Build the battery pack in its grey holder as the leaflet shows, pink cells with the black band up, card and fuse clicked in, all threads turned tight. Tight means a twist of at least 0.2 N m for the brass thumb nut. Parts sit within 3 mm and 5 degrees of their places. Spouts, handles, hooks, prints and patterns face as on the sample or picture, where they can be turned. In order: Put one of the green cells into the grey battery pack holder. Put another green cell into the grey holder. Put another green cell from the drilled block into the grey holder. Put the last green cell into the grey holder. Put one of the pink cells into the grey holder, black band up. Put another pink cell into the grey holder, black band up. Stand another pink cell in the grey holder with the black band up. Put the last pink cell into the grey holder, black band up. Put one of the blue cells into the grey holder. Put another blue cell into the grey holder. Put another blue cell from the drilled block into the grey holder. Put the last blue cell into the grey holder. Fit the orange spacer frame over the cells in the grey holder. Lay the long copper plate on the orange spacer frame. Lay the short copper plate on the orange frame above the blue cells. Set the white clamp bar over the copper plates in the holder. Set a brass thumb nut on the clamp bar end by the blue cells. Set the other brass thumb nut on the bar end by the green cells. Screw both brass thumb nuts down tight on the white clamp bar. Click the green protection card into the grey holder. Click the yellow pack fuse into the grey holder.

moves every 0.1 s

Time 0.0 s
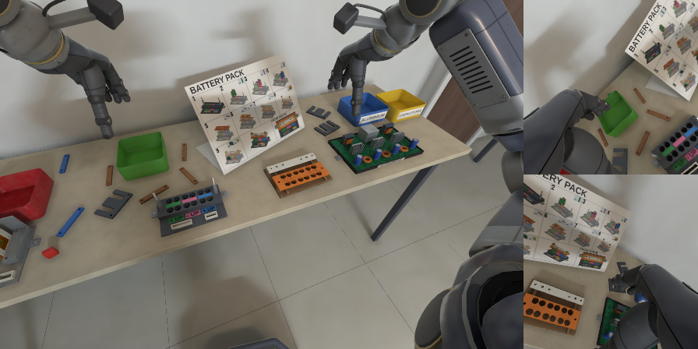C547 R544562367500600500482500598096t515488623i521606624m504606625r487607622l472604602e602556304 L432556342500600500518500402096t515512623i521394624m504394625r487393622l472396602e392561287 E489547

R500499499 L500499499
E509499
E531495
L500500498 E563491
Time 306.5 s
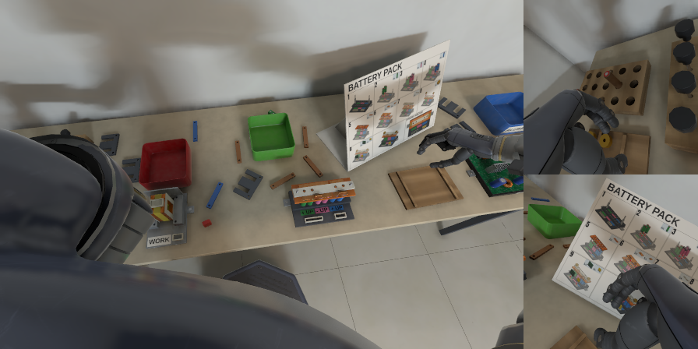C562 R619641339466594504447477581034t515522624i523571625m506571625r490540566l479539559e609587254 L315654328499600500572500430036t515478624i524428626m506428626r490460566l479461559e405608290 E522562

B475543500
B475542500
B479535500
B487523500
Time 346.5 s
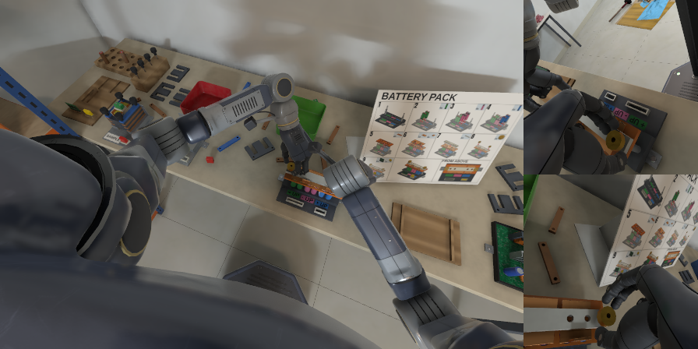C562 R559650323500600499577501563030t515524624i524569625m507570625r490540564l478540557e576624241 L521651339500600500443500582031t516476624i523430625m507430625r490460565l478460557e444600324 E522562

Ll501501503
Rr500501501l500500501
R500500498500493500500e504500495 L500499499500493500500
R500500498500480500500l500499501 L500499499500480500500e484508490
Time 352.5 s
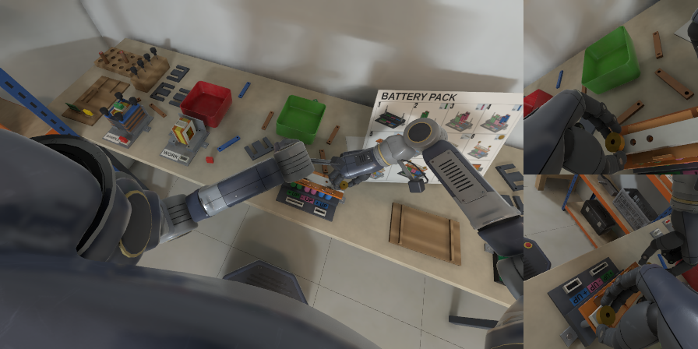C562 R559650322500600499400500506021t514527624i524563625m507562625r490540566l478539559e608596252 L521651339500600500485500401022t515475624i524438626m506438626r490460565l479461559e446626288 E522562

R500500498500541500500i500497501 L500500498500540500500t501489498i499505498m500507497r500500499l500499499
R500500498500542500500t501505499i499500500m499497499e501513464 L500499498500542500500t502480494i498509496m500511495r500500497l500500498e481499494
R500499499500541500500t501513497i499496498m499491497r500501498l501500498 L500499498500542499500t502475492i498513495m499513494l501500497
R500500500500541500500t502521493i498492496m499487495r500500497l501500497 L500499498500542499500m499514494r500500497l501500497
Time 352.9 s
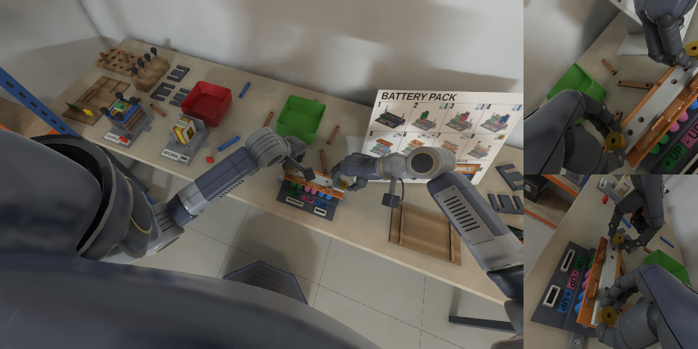C562 R559651322500600499423501563019t515529624i523563625m506564626r490540566l479539559e609602237 L521651339500600500430500428017t516471624i524439625m506439625r490460563l479461558e439626284 E522562

R500500499500542499500t502521493i499490496m499486494 L500499498500542500500t501480494i498511496m499513495r500500497e475482534
R500499499500542499500t502523492i499490497m500486494r500500497l501500497 L500499498500542500500t501478493i498512496l500500498
R500499500500541500500m500486494r500500497 L499499498500542499500t502477492m500513494r500500497l500500498
R500499500500541500500l501501498 L499499498500541499500l500500498
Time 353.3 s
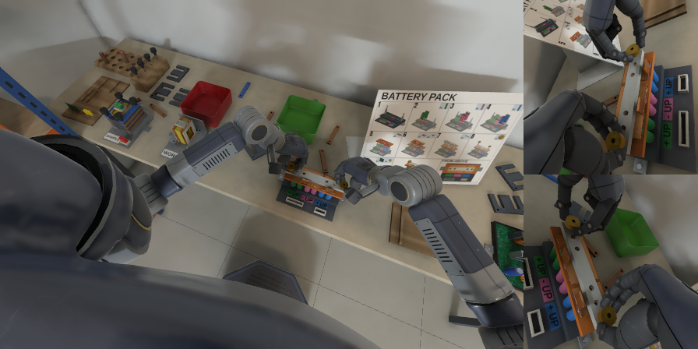C562 R559651322499600499475501597017t515530624i524561624m507562625r490540562l479539555e600612228 L521651339500600500401500484016t516471624i525439625m505440625r491460560l479461555e430617300 E522562

R500499499500542499500r500500497l500500498 L499499498499541500500r500499497l500499498
R500499499500542499500 L499499499499542500500
R500499499500542499500t502523492r500501497l500500498 L499499499500542500500
R500499499500542499500e472511523 L499499498500542500500t501478492i497513495r499499498l500499498
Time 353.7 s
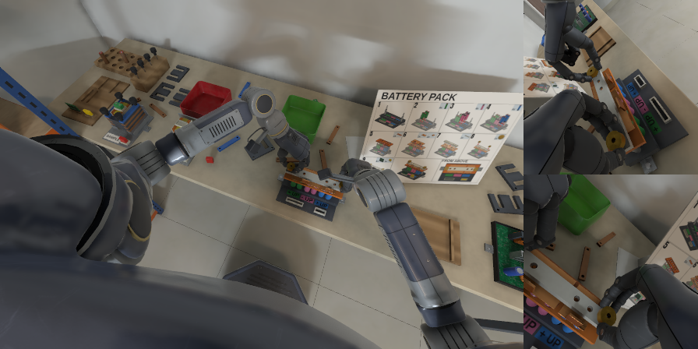C562 R559651323499600500537501593017t515530624i524561625m507562625r490540559l479539553e582623230 L521651339500600500411500545016t516471624i525439625m506440625r491459558l479460553e433607315 E522562

R500499498499539499500t501512497i499496499m499493498r500500499 L499499499500539500500t500489497i498507498m500507497r500500499l500500499
R500499498499533499500t501500500i500499500m500499500r500499501l500500501 L499499499500533500500t499500500i500501500m500501500r500500501l500500501
R499499499500523499500t500498500i500501500m500501500 L499499499500523500500t500502500i500499500m500499500
Rt500497500i500502500m500502500 Lt500503500i500498500m500498500r500500501
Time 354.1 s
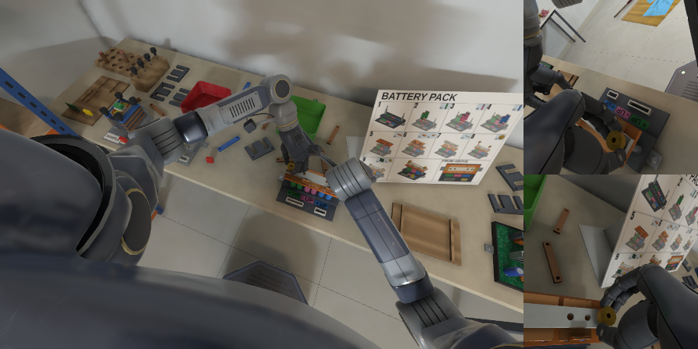C562 R559650322500600500576500565020t515528624i524562625m506564626r490540559l479539553e576624240 L522651338501600500442501582019t516472624i525437626m506439626r490459558l478460553e443600324 E522562

R499499498500502500500t500497500i500504500m500503499 Lt500503499i500497499m500497499
Rt500496500i500504500m500504499 Lt499505500i500494499m500492499r500501502l500500501
Rt500498500i500504500 Lt499502500i499494499m500492499r500502503l500501504
R500500499m500503500r500500501l500500501 Lt499501501i499496500r500502503
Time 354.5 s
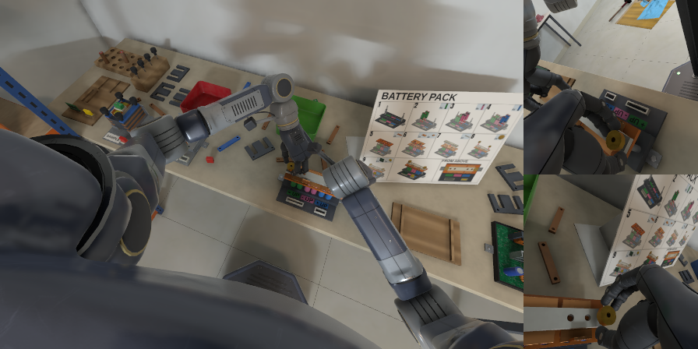C562 R559650322500600500577500563028t514524624i524566625m506568625r490540559l479539554e576624241 L522651339501600500443500582030t516476624i525432625m506432625r491460560l478460554e444600325 E522562

R500500499500498500500r500501504l500500502 L500500499500498500500m501499500r500500505l501501504
R500500499500487500500i499502500e505500490 L500500498500487500500e490503495
R500500499500473500500r500500502l500500502 L499500498500474500500
R500500498500463500500r500500502l500500502e511500471 L499499498500463500500r500500502l500500501
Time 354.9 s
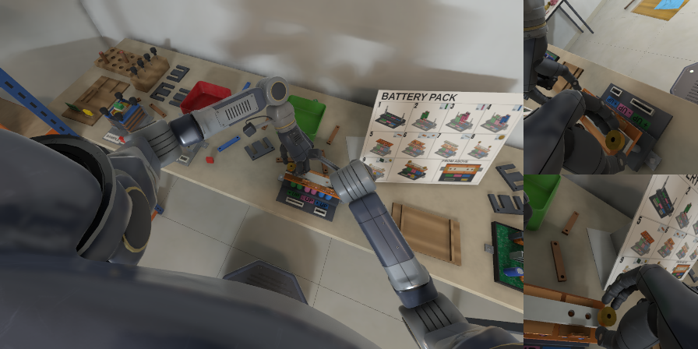C562 R559651322500600499563501578029t514524624i524569625m506569625r490540563l478539556e578624235 L521651338500600500428500569031t515476625i524430625m507430625r491460564l479461558e439602321 E522562

R499499498500456500500r500500502 L499499498500456500500l500500501
R500499499500453500500l500500502e534485482 L500499499500454500500r499500501
R501499499500453501500r500500502 L501499499500453500500
R502500499500453501500l500500502 L501500499500453500500
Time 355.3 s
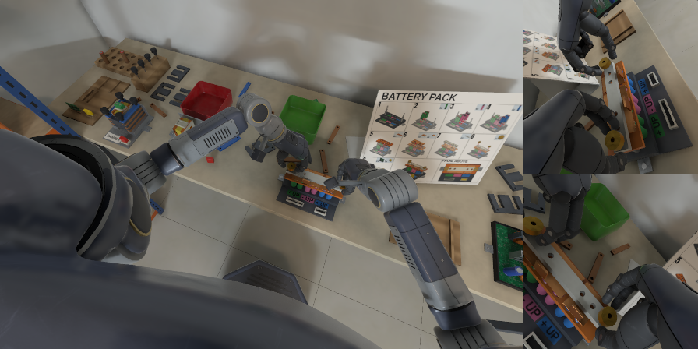C562 R559651323501600499499501600030t514524624i523569625m506569625r490540565l478539558e591618228 L522651339500600500400500508031t515476625i524430625m507431625r490460566l479461559e430612307 E522562

R501500499500453501500 L500500499500453500500
R500499499500453501500l501500501 L500499500500453500500
R500498500500453501500 L500499500500453501500
R500498500500453501500 L499500499500453501500
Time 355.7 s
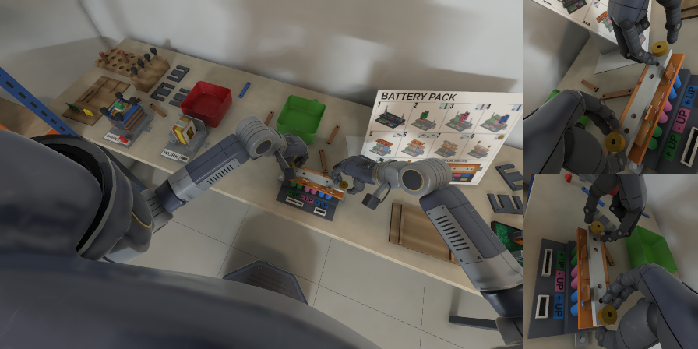C562 R559651322501600499441501581030t514524624i523569625m506569625r491540566l479539559e608604234 L522651339501600500415501448031t515476625i524430625m507431625r490460566l479461559e435623289 E522562

R499498501500452501500 L498501499500453501500e526512483
R499499500500452501500 L498501499500453501500
R498499500500454501500t501503500i500497500m500496500 L498501499500453501500t500495500i500503500m500504500
R498499500501459501500t501504500i500496500m500495500 L499501499500459501500i500504500
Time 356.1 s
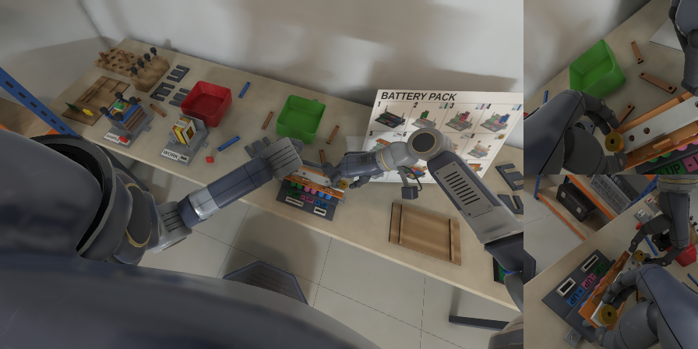C562 R559651322500600499402501522030t514524624i523569625m506569625r491540566l479539559e609596251 L521651339501600500469500405031t515476625i524430625m507431625r490460566l479461559e445626286 E522562

R499499500501467501500m500495500 L499500499500467501500t500495500i500504500m500505500e520492527
R499499499500481500500t500503500i500496500m500495500 L499499499500481500500t500495500i500504500m500505500
R499499499500496499500t500503500i500496500m500495500 L499499499500496500500t500500499i500504500
R499499499500511499500t500498500i500496500m500500499 L499500499500511501500i500504500m499500500
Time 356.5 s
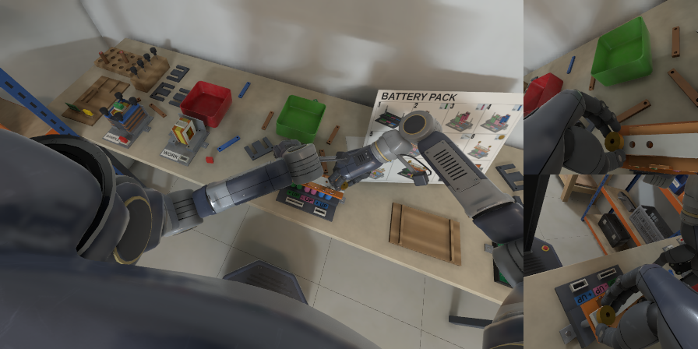C562 R559650322500600499401500483021t515528624i524564625m506563626r491540566l479539559e607593258 L521651338501600500508500400021t515472625i524436625m507436626r490460566l479461559e450625292 E522562

R500499498500524500500t499500500i500501500m500498499e507507479 L499500499500523501500t500500499i500504500
R500500498500533500500t501510498i499497499m500494498r500500499l500500499 L499500499500533500500i499505500m500499500
R500500499500539499500t502519494i499492497m499489496r500500497l500500497 L500500499500539499500i499500500m500501500e480504479
R500500500500541499500t503524492i498488496m499487495 L500499499500541499500t501490498i499504498m500505498r500499499l500500499
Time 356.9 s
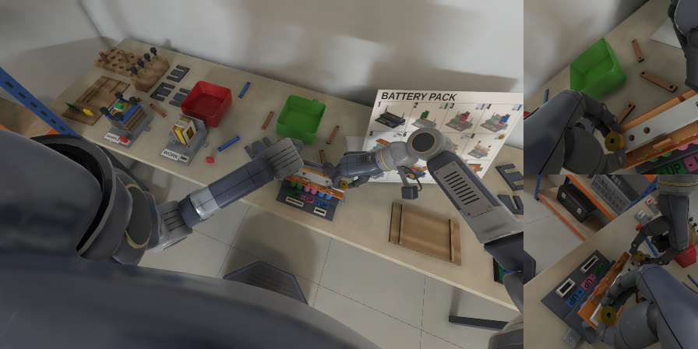C562 R559651322500600499402500521019t515529624i523563625m507563626r491540565l479539559e610597246 L521651339500600500470500405021t515473624i524439626m506435625r490460566l479461559e443626285 E522562

R499499500501541500500t502520494i499490497m499489495r500500497 L499499499500542500500t501480494i498509496m500510496r500500497l500500497e479495502
R499499499501542500500t502516495i498491497m500490496r500500497l501501498 L499499500501542500500t502475491i498513495m500512495l501500497
R499500499500542500500t502517494l501501498 L499499500500542499500t501476492r500500497l501499497
R499500499499541500500t502520493i498490497m500489495r499500497l501501498 L499499500500542499500r500500497l501499498
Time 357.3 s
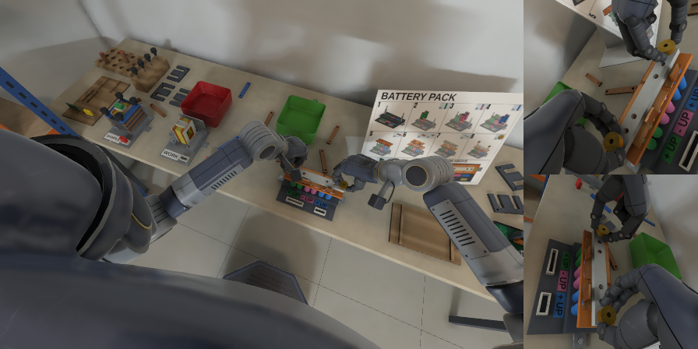C562 R559651323500600500440500580017t515530624i523563625m506562625r491540561l479540555e607604233 L522651338500600500415500447017t516471624i524439625m507438625r490460563l479461556e434623290 E522562

R499500499499541500500t502523492i498488496m499488494r499500497l500500498 L499499501500541499500l501499498
R499499499500542499500l500500498 L499499501500541500500r500500497l500500498
R499499499500542499500r500501497l500500498 L499499501500542500500l500500498
R500499500500542499500m500488495l500501498 L499499501500542499500
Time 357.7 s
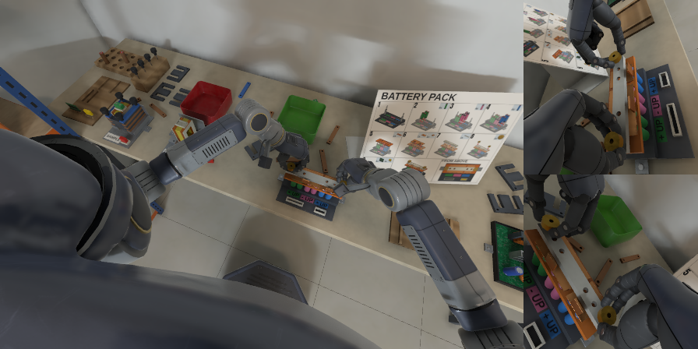C562 R559651323499600500498500600017t514530624i523562625m505562625r490540558l479540553e594617228 L521651338499600500400499507017t516471624i524439625m507438625r490460560l479460554e429613307 E522562

R500499500500542499500e463521512 L499499501500542499500r500499498l500499498
R500499499499542499500 L500499501500542500500
R500499499499541499500t502518494i499492497m500491496r500501499 L500499501500541500500t500482494i499509497m499508497
R500500499500536499500t501506498i500497499m500497498r500501500e487502528 L500499501499536500500t500494498i500503499m500503499r500500501l500501500e526479527
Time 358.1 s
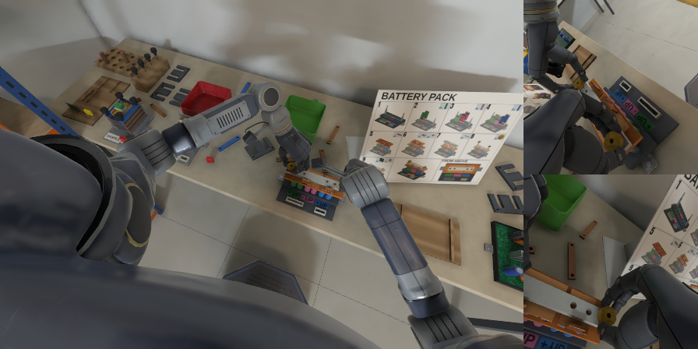C562 R559651323499600500557501582017t514530624i523562625m505562625r490541557l478541551e579624235 L521651338500600500424500564017t516470624i524439625m507438625r490459558l478459552e437603320 E522562

R500499499500527499500t500499500i500501500m500501500r500500501 L501499501500526500500t500501500i500499500m500499500r500501501l500501501
R500499498499503500500t500498500i500502500m500502500r500499501 L501499500500503500500t500502500i499498500m500498500
R500500498499479500500t501497500i500504500m500503500 L500499499500480500500t499503500i499498500m500497500
R500500498499464500500t501497500i500505500m500504500e512498474 L500499498500464500500t499504500i499497500m500496500e475516478
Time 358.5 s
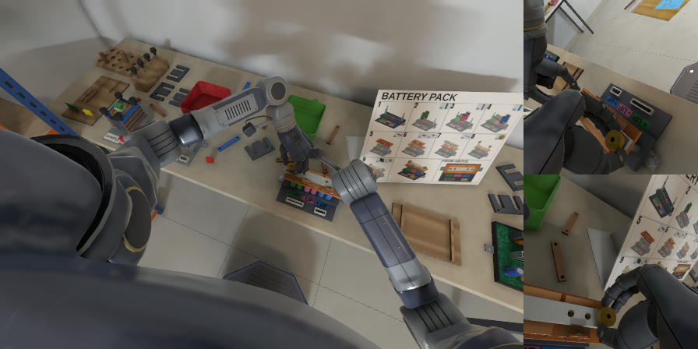C562 R559650322499600500568501574021t514527624i523564625m505563625r490541557l478541551e578624235 L521651338500600500433500574022t517472624i524436625m507436625r490460559l478460553e439602321 E522562

R499499498500456500500t500497500i500503500e525491475 L500499498500456500500
R500499498500453500500t500498500m500503500r500500501l500499501 L500499499500453500500t500502500
R500501499500452500500i500501500m500503500r500500504 L500499499500453500500i500498500m500499500r500500502l501500502
R500501499500452501500t501500500m501502500r500499504l500498505 L501499499499453500500t499500500i500498500m500499500r500500503l501501504
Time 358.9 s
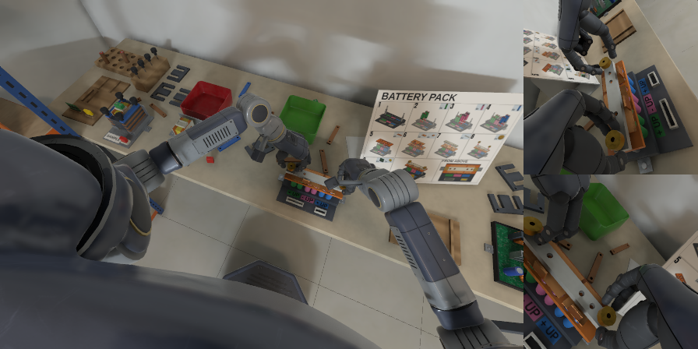C562 R559651323501600499499501600028t514524624i524568625m505568625r490540558l478541552e592618228 L521651339500600500400500508028t516476624i523433625m507432625r490460559l478460553e429612307 E522562

R501500499500453501500r500500506l500500504 L501500499499453500500r500500504l500500503
R501500499500453501500i500501500l500499503 L500500499500453501500m500499500r500500502l500500503
R500499499500453501500r500501503l500500502 L499499499500453501500i500499500r500500502l500500503
R500498500500453501500r500500502 L499500499500453501500r500500502l500500502
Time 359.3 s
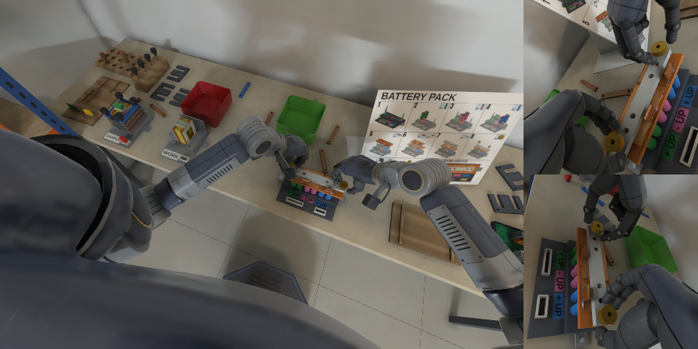C562 R559651322501600499434501575030t515524624i524569625m506569625r490540564l478539556e608603234 L522651339501600499420500441030t515476624i523431625m507431625r490460563l478460557e433623290 E522562

R499498500500453501500l501500502 L499501500500453501500r500500502l500500502
R499499501500452501500 L498501499500452501500r500500502l501500501e526506499
R498499500500453501500t500503500i500497500m500496500l501500502 L498501499500453501500t500497500i500504500m499504500r500499502
R498498500500459501500t500504500m500495500 L499501500501459501500t500496500i500505500m499505500
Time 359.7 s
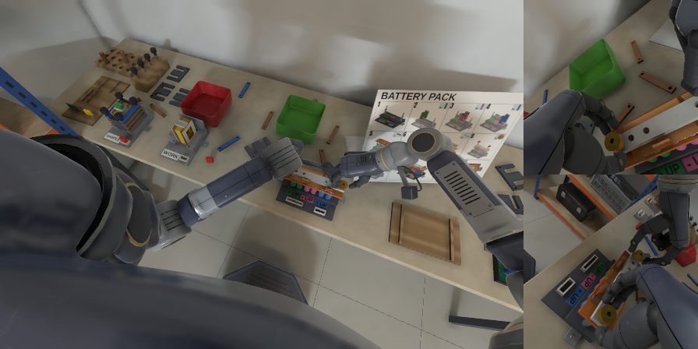C562 R559651323500600499401500513029t515525624i524569625m506568625r491540565l479539558e609595251 L521651339501600499478500402029t515475624i524431625m507432625r490460565l479461559e445626287 E522562

R498499500500468500500i500497500m500495500 L499500499501468501500i500505500m500505500
R499499499501482500500t500504500i500497500m500495500 L499499499500481501500t500501500i500505500m500505500
R499499498500495500500i500497500m500495500 L499499499500495500500i500505500m500505500
R500499498500511500500t500499500i500497500m500497500e504501492 L499500498500511500500i500505500m500505500e492500497
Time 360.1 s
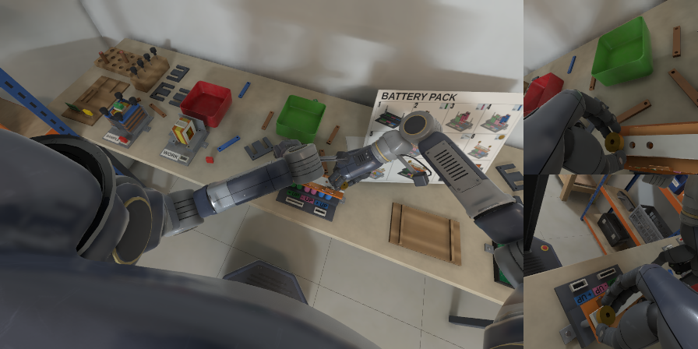C562 R559650322500600499401500483021t515528624i524565625m506563626r491540565l479539559e607592259 L521651338501600500509500400022t515474624i524438625m506437625r490460566l479461559e451625292 E522562

R500500499500524499500t500498500i500496500m500500499 L499500498500524500500i500505500m500500499
R500500499500533499500t501505499i500499500m500497498 L499500498500533500500t500496500i500502499m500502499
R500500499500539500500t501515496i499495498m500492496r499501498l500500498e506512465 L500500498500539500500t501485497i499507497m500506497r500500498l500500498e480503481
R500500499501541500500t502524493i498491497m499488496r500500497 L501500498500542500500t502477493i498512495m499511496r500500497
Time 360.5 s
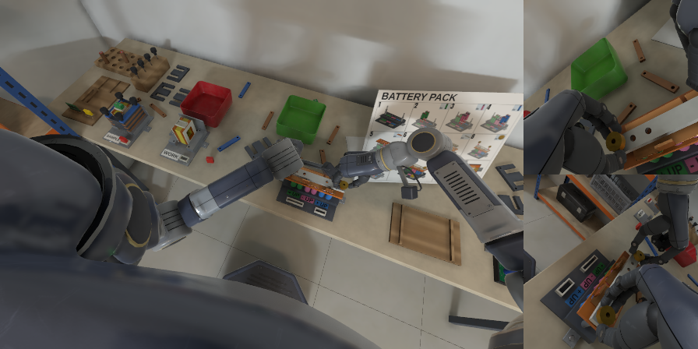C562 R559651323500600499402501522020t515528624i524563625m506562625r491540565l479539559e610596246 L521651339500600500471500404020t516474624i524438626m506439625r490460566l479461559e443626285 E522562

R499499498501541500500t503523493i498490497m499488496l500500497 L500500498500542500500t502476492i497514495m499511495l500500497
R499499498500541500500t504524492i498489497m499487495r500500497 L500499498500542500500t502476492i497515495m499512495r500500497
R498500499499541500500i499489496r500500497l501500498 L500499498500542500500r500500497l501500498e474483531
R498500499500541500500m500487494l501501498 L499499498500542499500l501499498
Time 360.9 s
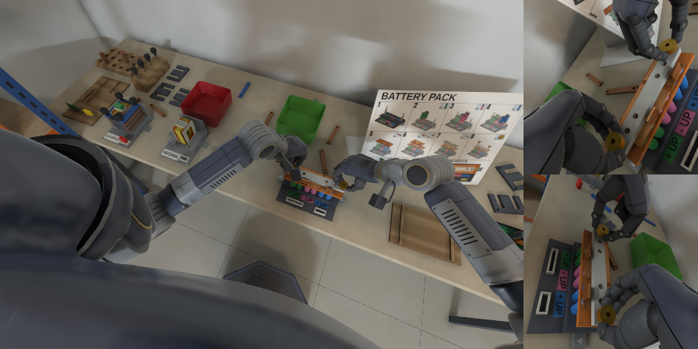C562 R559651323500600499439501580016t514530624i523563625m506561625r490540561l479540556e609602233 L521651339499600500415500447016t515472624i523439626m505441624r490460562l479461556e433622291 E522562

R498499499500542499500r500500497l501501498 L499500498499542499500r500500497l501499498
R498499499500542499500 L499500498499541500500
R498499499500542500500r500501497l500500498 L499499499500541500500r500500497l500500498
R498499499500542500500 L498499499500542500500
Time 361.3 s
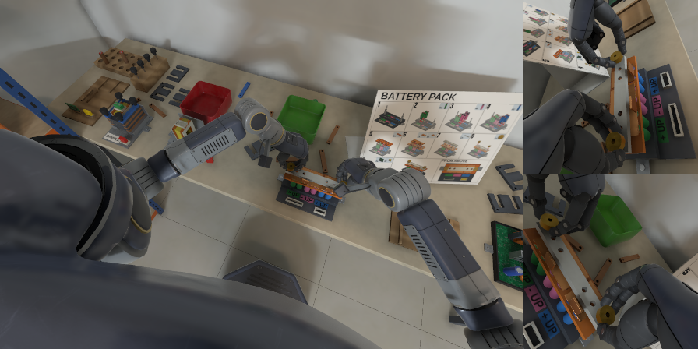C562 R559651323500600500498500600016t514530624i524562625m506561625r491540559l479540554e595615228 L521651339500600500400500507016t515472624i523439626m505441625r490460559l479460554e428611308 E522562

R498499499500542499500l500500498 L498500499500542500500r500499498l500500498
R498499499499542499500e467516520 L499500499500542500500
R498499499499541499500t503519494i498493498m499491496 L499499499499541500500t502482494i499511496m500508496
R498499499500536499500t501506499i499498500m500497499 L498500500499536500500t500494499i500504499m500503499r500501500
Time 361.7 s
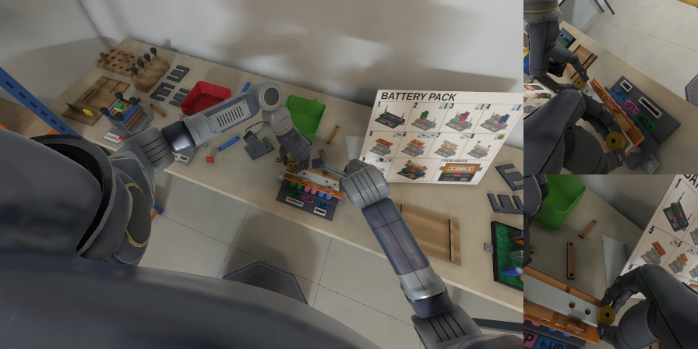C562 R559651323499600499558501582017t514530624i524562625m506561625r491541557l479540552e580623235 L522651339500600500424500564016t515471624i523439626m505441625r491459557l479460552e437602321 E522562

R498499499500529499500t500499500i500501500m500501500l500500501 L499499500500529500500t500501500i500499500m500499500r500501501l500500501
R499500499500516499500t500498500i501502500m500502500 L499499499500516500500t499502500i499498500m500498500
R499500499499505500500t501497500i501503500m500503500 L498500499500505500500t499503500i499497500m500497500
R498500499499501500500t501497500i500505500m500504500 Lt499504500i499497500m500496500
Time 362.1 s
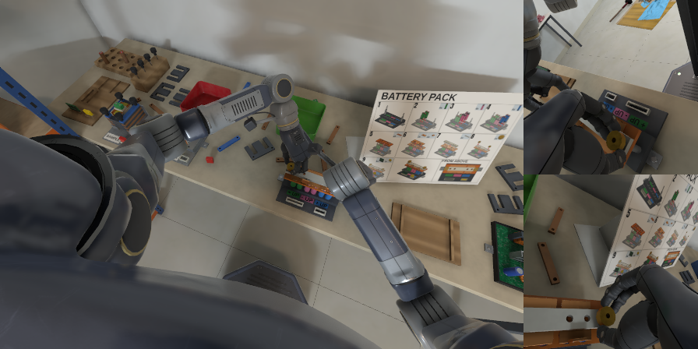C562 R559651323500600500577500563022t513526625i524564625m506563626r491541557l479540553e577623241 L521651339501600500443501582021t515473624i523435626m505438625r491460558l479460553e443599325 E522562

Rt502497500m500506500r500499502l500500502 Lt500504500i500494499m500492500r500500503l500500502
Rr500499506 Lt500501500m501491500r500500504
Rt501499500l500499505 Li501497499m501494500r500501504l500501505
R501500498500491500500i500501501e506499495 L500499499500492500500m501499500e494500499
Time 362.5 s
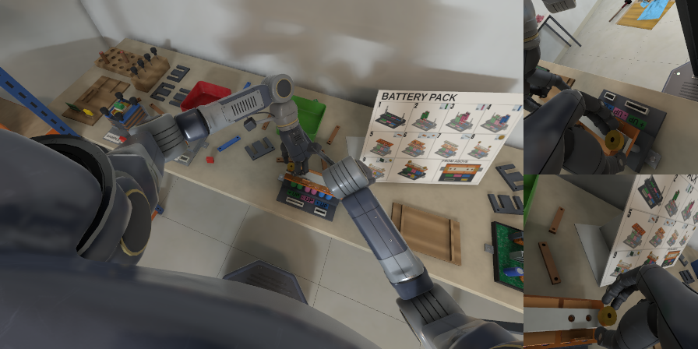C562 R559651323500600500578500563030t515524625i524568625m506569626r491540562l478540555e577623241 L521651338500600500443501582031t515476624i523430625m506429625r491460562l479460555e443599325 E522562

R501500498500478500500r500500502l500499504 L500499499500479500500i500501500r499500502l500501504
R500499498500467500500r500500502 L500500498500467500500
R499499498500458500500e520494474 L500500498500458500500r500500502
R499499499500454500500r499500502l501500501 L499499499500454500500r500500502
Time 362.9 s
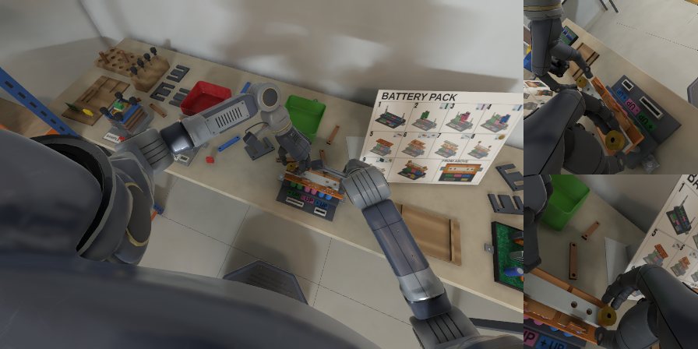C562 R559651323500600499541500591031t515524625i524569626m506569626r491540565l478539559e583623231 L521651338500600500413500549030t515476624i523431625m506431625r490460564l478461559e434605317 E522562

R500500499500453501500t500501500 L500499499500453500500
R500500499500453501500e547469497 L501500499500453500500r500499501
R501500499500453501500 L501500499500453500500
R501500499500453501500 L500499499500453501500
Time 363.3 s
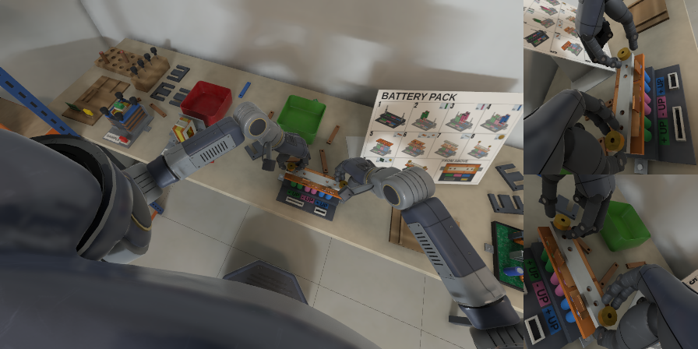C562 R559651322500600499471501596030t515524625i524569626m506569626r490540566l479539560e602610229 L522651339501600500402501479030t515476624i523431625m506431625r490460566l478461559e428616301 E522562

R501499499500453501500 L500499499500453501500
R500498500500453501500 L499500499500453500500
R499498501500453501500 L499500499500453500500e529516475
R499498501500452501500 L498501499500453501500
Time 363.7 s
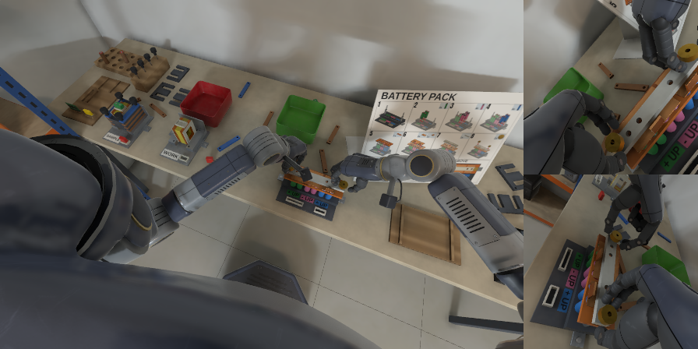C562 R559651322500600499415501553030t515525625i524569626m506569626r490540566l479539560e612597241 L522651339501600500440500420030t515476624i523431625m506431625r490460566l478461559e438625286 E522562

R499498500500452501500t500502500i500498500m500499500 L498501499500453502500
R498499500501457501500t500506500i500493500m500494500 L498501499500456501500t500496500i500504500m500504500e524496523
R498499500501463501500 L499501500500463501500
R499499499500475500500t500505500i500493500m500494500 L499500500500475501500t500496500i500504500m500504500
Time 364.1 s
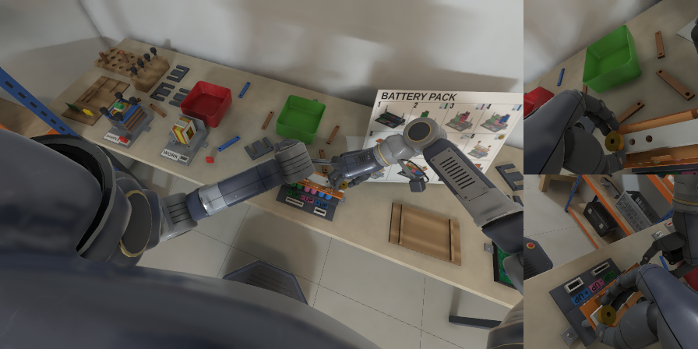C562 R559651322499600499400499491021t515528625i524564626m506565626r490540566l479539560e608592257 L521651339501600500500500400025t515473624i523434625m506433625r490460566l478461559e448625291 E522562

R499499499t500500499i500498500m500494500 Lt500501500i500504500m500505500
R499499499500506499500m500494499 L499499499500505500500i500504500
R499499499500519499500t500509498i499494498m500497498 L499500499500519500500i500504500m500505500
R500500499500529500500t501519495i498490496m500494496r500500497l500500498e508509472 L499500498500530500500i500505500m500505500
